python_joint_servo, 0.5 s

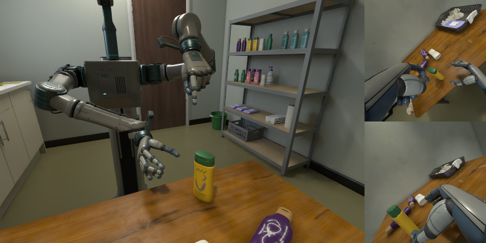R joints 83 3 69 82 -25 77 -14, 630 196 104, 59 76 -27, 80 -60 7, 81, tips 15 -1 122, 21 95 122, 3 96 123, -12 95 120, -28 101 98. L joints 109 65 95 100 -63 -109 76, 553 285 281, -14 -1 -99, -98 -12 14, 0, tips 33 -78 94, 29 -110 116, 5 -29 74, -8 -26 68, -19 -28 65. Torso joints 705. Camera 1097 134 393, -92 21 -33, 22 98 0
right.servo_j([1.453, 0.044, 1.196, 1.431, -0.434, 1.340, -0.243])
right.gripper.move(0.081)
right.move_thumb(0.015, -0.001, 0.122)
right.move_index(0.021, 0.095, 0.122)
right.move_middle(0.003, 0.096, 0.123)
right.move_ring(-0.012, 0.095, 0.120)
right.move_little(-0.028, 0.101, 0.098)
left.servo_j([1.910, 1.134, 1.660, 1.744, -1.092, -1.899, 1.328])
left.gripper.move(0.000)
left.move_thumb(0.033, -0.078, 0.094)
left.move_index(0.029, -0.110, 0.116)
left.move_middle(0.005, -0.029, 0.074)
left.move_ring(-0.008, -0.026, 0.068)
left.move_little(-0.019, -0.028, 0.065)
torso.move(0.705)

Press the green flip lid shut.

right.servo_j([1.516, 0.142, 1.181, 1.608, -0.444, 1.417, -0.264])
right.move_ring(-0.012, 0.096, 0.120)
right.move_little(-0.028, 0.099, 0.100)
left.servo_j([1.923, 1.142, 1.655, 1.761, -1.072, -1.915, 1.343])
left.move_thumb(0.033, -0.078, 0.095)
left.move_index(0.029, -0.109, 0.116)
left.move_middle(0.005, -0.029, 0.075)
left.move_little(-0.018, -0.029, 0.064)
